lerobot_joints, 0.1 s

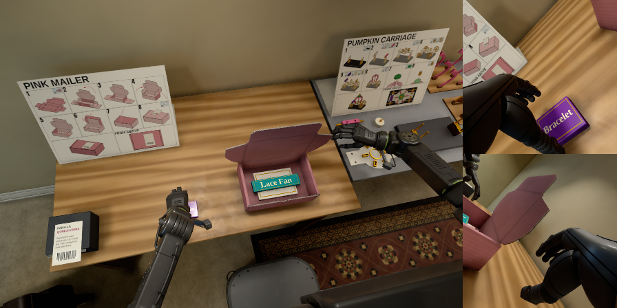R joints 23 41 -35 61 141 -57 -108, 529 -218 108, 31 58 -76, 36 67 65, 48, tips 13 9 105, 18 70 105, 3 70 105, -11 70 102, -23 71 92. L joints -13 51 -16 112 21 -48 35, 411 334 57, 0 0 -100, -100 4 0, 77, tips 12 6 105, 18 -84 105, 3 -84 105, -11 -84 102, -23 -83 88. Torso joints 809. Base. Camera 176 286 925, 41 -14 -90, -20 -98 6
{"right_j1.pos": 22.5, "right_j2.pos": 41.1, "right_j3.pos": -34.8, "right_j4.pos": 60.6, "right_j5.pos": 141.0, "right_j6.pos": -56.9, "right_j7.pos": -108.0, "right_grip.pos": 59, "right_thumb_x.pos": 12.5, "right_thumb_y.pos": 9.2, "right_thumb_z.pos": 104.5, "right_index_x.pos": 18.2, "right_index_y.pos": 69.7, "right_index_z.pos": 105.1, "right_middle_x.pos": 3.3, "right_middle_y.pos": 69.7, "right_middle_z.pos": 105.1, "right_ring_x.pos": -10.9, "right_ring_y.pos": 70.2, "right_ring_z.pos": 102.2, "right_little_x.pos": -23.4, "right_little_y.pos": 71.2, "right_little_z.pos": 92.1, "left_j1.pos": -13.1, "left_j2.pos": 51.2, "left_j3.pos": -16.3, "left_j4.pos": 111.7, "left_j5.pos": 21.1, "left_j6.pos": -47.8, "left_j7.pos": 34.6, "left_grip.pos": 96, "left_thumb_x.pos": 12.4, "left_thumb_y.pos": 5.6, "left_thumb_z.pos": 104.6, "left_index_x.pos": 17.8, "left_index_y.pos": -84.1, "left_index_z.pos": 105.2, "left_middle_x.pos": 2.9, "left_middle_y.pos": -84.0, "left_middle_z.pos": 105.3, "left_ring_x.pos": -10.8, "left_ring_y.pos": -84.0, "left_ring_z.pos": 102.2, "left_little_x.pos": -22.9, "left_little_y.pos": -83.3, "left_little_z.pos": 88.2, "t1.pos": 809.3, "forward.pos": 0.0, "left.pos": 0.0, "turn_left.pos": 0.0}

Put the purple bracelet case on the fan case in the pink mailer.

{"right_j1.pos": 22.5, "right_j2.pos": 41.1, "right_j3.pos": -34.8, "right_j4.pos": 60.6, "right_j5.pos": 141.0, "right_j6.pos": -56.8, "right_j7.pos": -107.9, "right_grip.pos": 59, "right_thumb_x.pos": 12.6, "right_thumb_y.pos": 9.2, "right_thumb_z.pos": 104.5, "right_index_x.pos": 18.1, "right_index_y.pos": 69.9, "right_index_z.pos": 105.5, "right_middle_x.pos": 3.4, "right_middle_y.pos": 69.5, "right_middle_z.pos": 105.7, "right_ring_x.pos": -10.9, "right_ring_y.pos": 70.4, "right_ring_z.pos": 102.2, "right_little_x.pos": -22.9, "right_little_y.pos": 71.0, "right_little_z.pos": 92.1, "left_j1.pos": -12.7, "left_j2.pos": 50.6, "left_j3.pos": -16.9, "left_j4.pos": 110.4, "left_j5.pos": 20.8, "left_j6.pos": -46.8, "left_j7.pos": 34.1, "left_grip.pos": 95, "left_thumb_x.pos": 12.5, "left_thumb_y.pos": 4.7, "left_thumb_z.pos": 104.7, "left_index_x.pos": 17.7, "left_index_y.pos": -83.9, "left_index_z.pos": 105.3, "left_middle_x.pos": 3.0, "left_middle_y.pos": -83.3, "left_middle_z.pos": 105.3, "left_ring_x.pos": -10.8, "left_ring_y.pos": -83.7, "left_ring_z.pos": 102.2, "left_little_x.pos": -23.2, "left_little_y.pos": -84.4, "left_little_z.pos": 87.6, "t1.pos": 809.3, "forward.pos": -0.1, "left.pos": 0.0, "turn_left.pos": 0.0}
